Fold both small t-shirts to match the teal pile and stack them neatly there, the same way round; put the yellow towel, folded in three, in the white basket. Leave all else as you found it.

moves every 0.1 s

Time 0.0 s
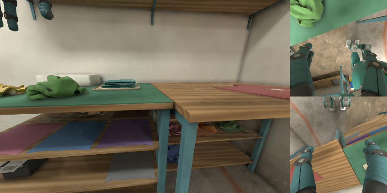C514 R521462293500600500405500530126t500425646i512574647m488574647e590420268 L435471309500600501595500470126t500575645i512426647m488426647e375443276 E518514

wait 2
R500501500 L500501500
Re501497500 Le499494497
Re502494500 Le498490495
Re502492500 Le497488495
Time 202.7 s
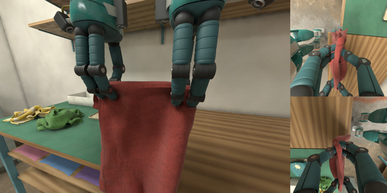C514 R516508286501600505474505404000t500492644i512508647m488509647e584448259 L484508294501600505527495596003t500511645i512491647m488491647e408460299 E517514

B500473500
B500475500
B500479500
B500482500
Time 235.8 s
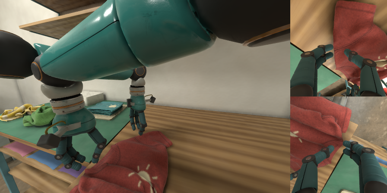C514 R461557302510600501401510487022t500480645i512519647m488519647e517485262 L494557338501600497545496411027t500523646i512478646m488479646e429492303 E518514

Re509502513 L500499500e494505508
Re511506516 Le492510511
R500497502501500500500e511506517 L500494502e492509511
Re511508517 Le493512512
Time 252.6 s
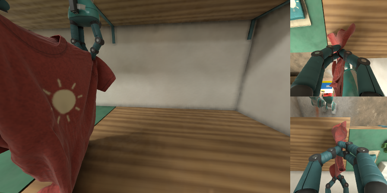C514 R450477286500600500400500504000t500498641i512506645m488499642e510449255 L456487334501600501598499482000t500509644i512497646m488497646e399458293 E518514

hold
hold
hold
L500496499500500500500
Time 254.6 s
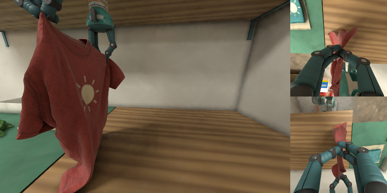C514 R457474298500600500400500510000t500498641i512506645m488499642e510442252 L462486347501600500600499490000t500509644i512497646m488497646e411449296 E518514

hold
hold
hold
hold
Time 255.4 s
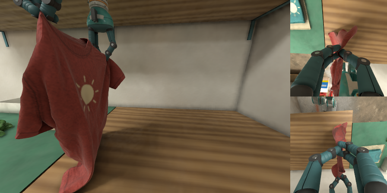C514 R457474298500600500400500510000t500498641i512506645m488499642e510443253 L462486347501600500599499490000t500509644i512497646m488497646e411449296 E518514

hold
hold
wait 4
R503501500 L503502500500498500500
R506503499 L506504499500497500500
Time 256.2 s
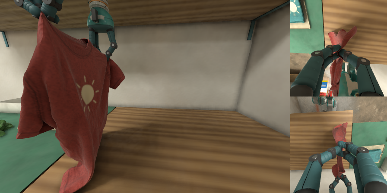C514 R458474298500600500400500510000t500498641i512506645m488499642e511443253 L463486347501600500600499492000t500509644i512497646m488497646e411449296 E518514

R511506499500501500500e525501514 L510507499500496500500
R514508498e530499514 L514508499500495500500
R518510497500502500500e533500514 L517511498500494500500
R519511496e533500512 L518512498500493500500
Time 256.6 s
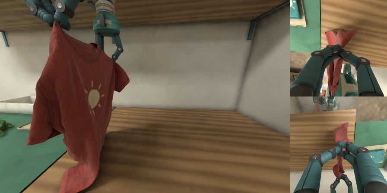C514 R464478297500600500401500512000t500498641i512506645m488499642e523443259 L469490346501600500600499499000t500509644i512497646m488497646e414450298 E518514

R520513496499501500500e532501511 L519514498500493500500
R520514497499502500500e530504510 L519514498500493500500
R520514497e528506508 L518513498500493500500
R519513497500501500500 L517512498500492500500
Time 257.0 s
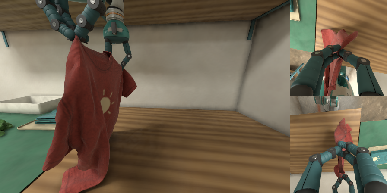C514 R473484296500600500401500513000t500498641i512506645m488499642e536445263 L477496345501600500599500510000t500509644i512497646m488497646e418453300 E518514

R519513497500501500500 L517513498500493500500
R518515498499502500500 L516516499500494500500
R518515498 L516515499500494500500
R518514498500502500500 L515514498500495500500
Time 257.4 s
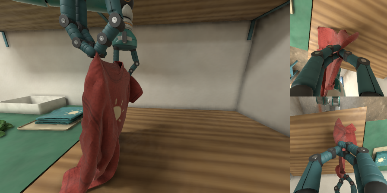C514 R481491295500600500401500516000t500498641i512506645m488499642e546449266 L484503344500600499598500520000t500509644i512497646m488497646e423455301 E518514

R518514498 L516513498500496500500
R518515497500501500500 L516514498500496500500
R518516497499502500500 L515514499500496500500
R518516498 L514515499501496500500
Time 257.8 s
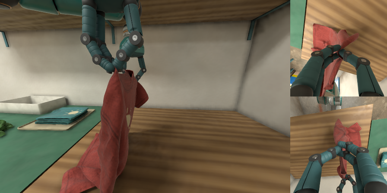C514 R489497294500600500402500518000t500498641i512506645m488499642e555453267 L490508344500600500597500525000t500509644i512497646m488497646e427458303 E518514

R517516498500501500500 L514515499501496500500
R517516498500501500500 L514515498500496500500
R517516498500502500500 L514514498500496499500
R516516498500502500500 L514514499500496500500
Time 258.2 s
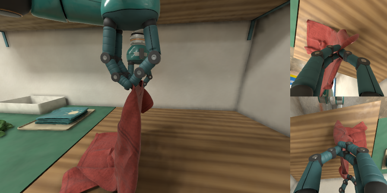C514 R496504293500600500402500521000t500498641i512506645m488499642e564458267 L496515343501600500595499531000t500509644i512497646m488497646e432461304 E517514

R516517498 L513515499500496500500
R516517498500501500500e517507498 L513515499500496500500
R514515499500502500500 L510514499500496500500
R512513499 L508511499500496500500
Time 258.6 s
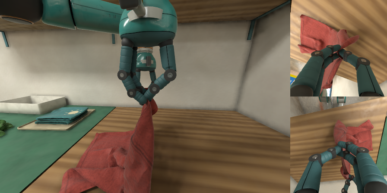C514 R502511293500600500403500523000t500498641i512506645m488499642e571461266 L501521343500600500593500536000t500509644i512497646m488498646e436464304 E518514

R509510499 L506508499
R506507499 L505506500
R503504499 L503503500500499500500
L501501500
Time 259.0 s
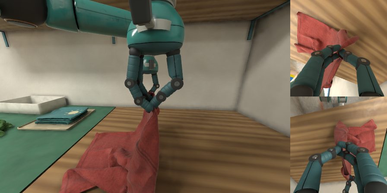C514 R505514292500600500403500523000t500498641i512506645m488499642e574463266 L503523342500600500592500538000t500509644i512497646m488498646e438465305 E518514

R500499500500501500500
hold
hold
hold
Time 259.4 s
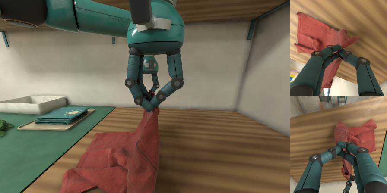C514 R505513292500600500403500524000t500498641i512506645m488499642e574463265 L503523342500600500592500538000t500509644i512497646m488498646e438465305 E518514

R498500499500499500500 L498500500 B500500499
R496500499 L494500499500499500500 B501500496
R494500498500498500500 L491500498500498500500 B503500493
R492500497500498500500 L488500497500498500500 B505500489
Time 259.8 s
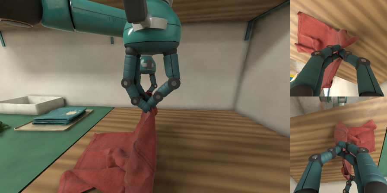C514 R503513292500600500402500521000t500498641i512506645m488499642e572463266 L500523342500600500592500540000t500509644i512497646m488498646e435465304 E518514

R489500496500497500500 L485500496500497500500 B506499486
R487500496500497500500 L482500495500497500500 B506499484
R486500494500497500500 L479500494500496500500 B507499482
R485500493500496500500 L477500492500496500500 B507500480
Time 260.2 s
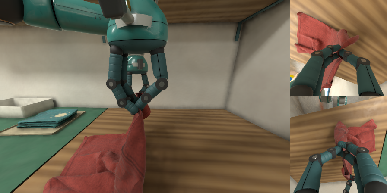C514 R497513289500600500401500517000t500498641i512506645m488499642e568463267 L492523339500600500590500544000t500509644i512497646m488498646e426465303 E518514

R483500493500495500500 L476500492500496500500 B508500478
R483500493499495500500 L475500492500495500500 B508499477
R483500492500496500500 L475500491500495500500 B509499477
R484500491500496500500 L477500490499496500500 B509499478
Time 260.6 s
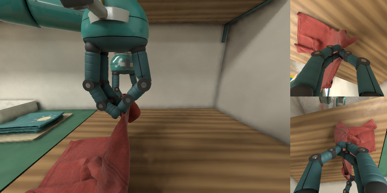C514 R490513286500600500401500510000t500498641i512506645m488499642e562463268 L482523335501600500587499550000t500509644i512497646m488498646e415464300 E518514

R484500491500496500500 L477500490499496500500 B508499479
R485500492500496500500 L478501491500496500500 B507499480
R486500492500496500500 L480500491500496500500 B507500481
R489499493500497500500 L483499492500496500500 B507500483
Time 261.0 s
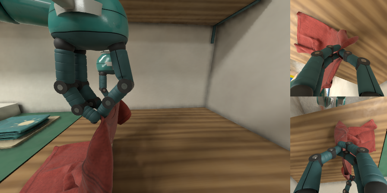C514 R484513283500600500400500504000t500498641i512506645m488499642e556463269 L473523332501600500583499555000t500509644i512497646m488498646e406463297 E517514

R490500495500497500500 L486500494 B506500486
R493500496 L489500495499498500500 B504500489
R495500496500499500500 L492500496 B502500492
R497500497500499500500 L495500497500499500500 B501499495
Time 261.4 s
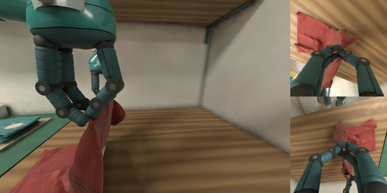C514 R481513281500600500400500502000t500498641i512506645m488499642e554463269 L468523330501600499582500557000t500509644i512497646m488498646e401462295 E517514

hold
R500500500
hold
hold
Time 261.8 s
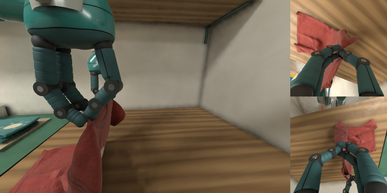C514 R480514281500600500400500501000t500498641i512506645m488499642e554463269 L468523330501600500582500558000t500509644i512497646m488498646e401462295 E517514

hold
hold
hold
hold
hold
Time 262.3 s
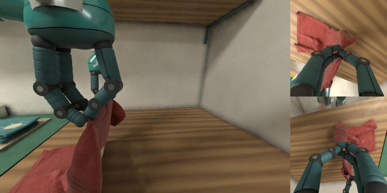C514 R480513281500600500400500501000t500498641i512506645m488499642e554463269 L468523330501600500582500557000t500509644i512497646m488498646e401462295 E518514

R502502500 L502502500
R505505501 L504505501
R508509501 L506508501500499500500
R510511501 L508510502
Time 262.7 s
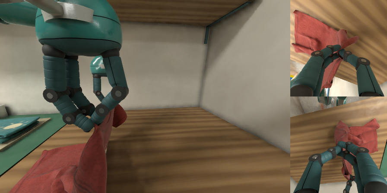C514 R483516281500600500400500501000t500498641i512506645m488499642e556464269 L470525330501600500581499558000t500509644i512497646m488498646e402463296 E518514

R512514502 L510512502500499500500
R514516503500501500500 L512514502500499500500
R516516502 L513514502500498500500
R516516502 L513514503
